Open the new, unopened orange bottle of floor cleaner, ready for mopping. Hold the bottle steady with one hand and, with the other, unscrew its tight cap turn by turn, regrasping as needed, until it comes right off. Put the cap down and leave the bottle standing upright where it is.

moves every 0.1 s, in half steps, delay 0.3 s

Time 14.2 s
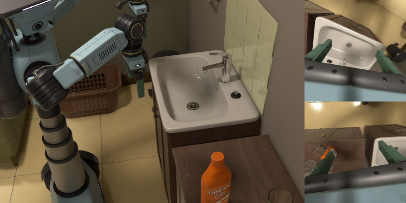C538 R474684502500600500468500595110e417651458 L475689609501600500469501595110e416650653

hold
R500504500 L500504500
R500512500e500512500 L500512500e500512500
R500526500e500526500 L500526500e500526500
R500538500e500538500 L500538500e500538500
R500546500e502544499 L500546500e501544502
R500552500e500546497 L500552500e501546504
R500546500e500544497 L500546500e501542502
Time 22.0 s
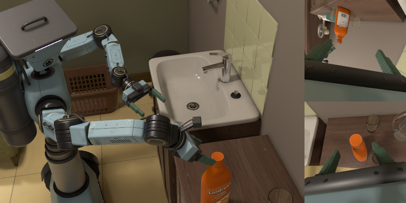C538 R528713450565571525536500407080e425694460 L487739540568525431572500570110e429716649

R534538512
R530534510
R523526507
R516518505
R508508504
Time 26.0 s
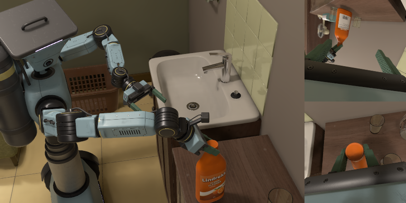C538 R536721464568571516524500403040e425691463 L488739539568525431572500570110e429715648

R468492557500534500500e478434570
R470490556500534500500e484452558
R470492556500534497500e489476531
R469492554500536497500e496492511
R470492553502536499500e505498506
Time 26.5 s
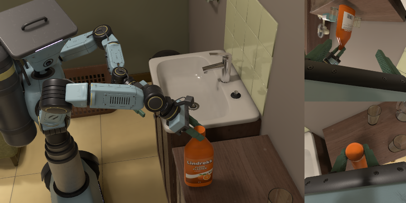C538 R528721479570572496495500400040e415671477 L488739539568525431572500570110e429715648

R470492553502536499500e515498509
R469492554500536497500e520500513
R467492556500534497500e525502516
R465494560502534499500e533504520
R465494562502534499500e540508522
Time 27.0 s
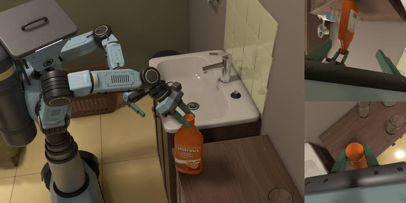C538 R519720495564571472459500409040e415668482 L488739539568525431571500570110e429715648

R463494564500534500500e544512524
R465496562500530500500e548514526
R468496557500524500500e543514523
R474494548502520499500e537514519
R478494537500514500500e529514515
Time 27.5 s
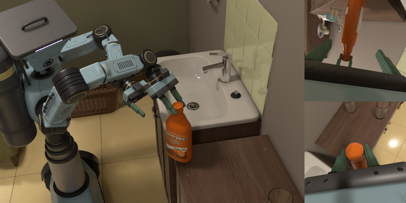C538 R511720510553571454435500424040e425670488 L488739539568525431571500570110e429715648

R484496528500508500500e521512511
R491496515499504498500e512506506
R496494505e505500504
Re500498503
hold
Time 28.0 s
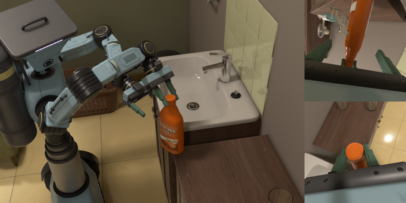C538 R504720522545571446423500437040e434674492 L488739539568525431571500570110e429715648

hold
L510500490500502500495
L523504477
L533508464500500500495
L541510455
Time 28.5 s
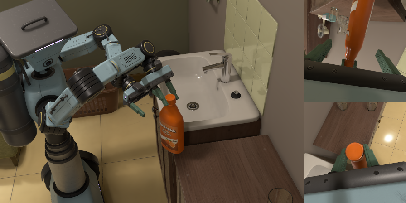C538 R504720522545571446423500437040e435674492 L488739539568525431572500570110e429715648

L546510452499498498495
L545510453e502506433
L538510461e498500438
L531506468e497502447
L524504476e497504457
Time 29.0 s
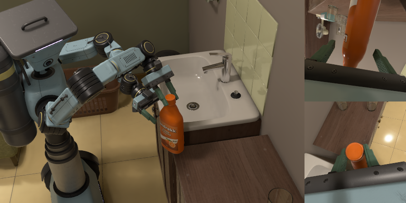C538 R504720522545571446423500437040e435674492 L499741528568524431572501570096e431718635

L518502481e496502468
Le499502483
L502500499
hold
L500500500500500500495
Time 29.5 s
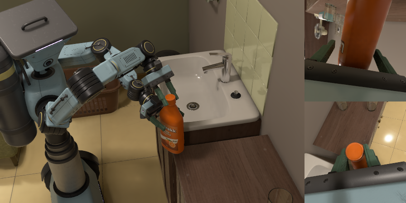C538 R504720522545571446423500437040e435674492 L506743520568524431571500570096e430718622

hold
L497498500502500499495
L498498501502500499495
L498498501500500500495
L498500501500500500495
